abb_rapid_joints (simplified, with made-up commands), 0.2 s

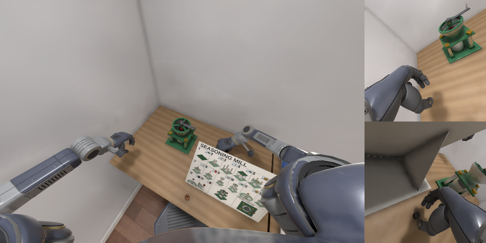R joints 72 57 -112 59 112 -61 -109, 392 -322 56, 0 0 -100, 7 100 0, 35, tips 15 22 124, 23 72 125, 6 72 126, -10 40 66, -21 39 59. L joints 75 70 -112 109 50 -41 23, 444 218 221, 0 -1 -100, -90 43 -1, 30, tips 15 -24 124, 24 -69 126, 6 -70 125, -10 -40 66, -21 -39 59. Torso joints 822. Base. Camera 108 -13 816, 61 -10 -79, -17 -99 0
T_ROB_R: MoveAbsJ [71.5,56.9,-112.5,59.0,112.0,-60.9,-109.0], v10, fine, tool0;
T_ROB_R: g_MoveTo 34.7;
T_ROB_R: Set_thumb [15.0,22.1,124.2];
T_ROB_R: Set_index [23.5,71.5,125.3];
T_ROB_R: Set_middle [6.0,72.1,125.6];
T_ROB_R: Set_ring [-9.8,40.3,65.9];
T_ROB_R: Set_little [-21.3,38.8,59.3];
T_ROB_L: MoveAbsJ [75.3,69.9,-112.2,109.1,49.7,-41.4,22.7], v10, fine, tool0;
T_ROB_L: g_MoveTo 30.2;
T_ROB_L: Set_thumb [14.5,-24.2,124.3];
T_ROB_L: Set_index [23.8,-69.3,125.7];
T_ROB_L: Set_middle [6.0,-69.6,125.3];
T_ROB_L: Set_ring [-9.8,-40.3,66.0];
T_ROB_L: Set_little [-21.2,-39.0,59.4];
Set_torso [821.6];
Set_base [0.0,0.0,0.0];

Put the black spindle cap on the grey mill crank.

T_ROB_R: MoveAbsJ [71.3,56.9,-112.3,58.6,112.1,-61.1,-109.0], v10, fine, tool0;
T_ROB_R: g_MoveTo 34.8;
T_ROB_R: Set_thumb [15.1,22.0,124.2];
T_ROB_R: Set_index [23.5,71.6,125.3];
T_ROB_R: Set_middle [5.9,72.1,125.6];
T_ROB_R: Set_ring [-9.9,40.2,65.4];
T_ROB_R: Set_little [-20.6,38.5,59.0];
T_ROB_L: MoveAbsJ [75.2,69.9,-112.2,109.1,49.7,-41.4,22.7], v10, fine, tool0;
T_ROB_L: g_MoveTo 30.6;
T_ROB_L: Set_thumb [14.7,-23.6,124.3];
T_ROB_L: Set_index [23.1,-70.0,125.7];
T_ROB_L: Set_middle [6.0,-69.5,125.2];
T_ROB_L: Set_ring [-9.9,-40.7,65.8];
T_ROB_L: Set_little [-21.5,-39.7,58.6];
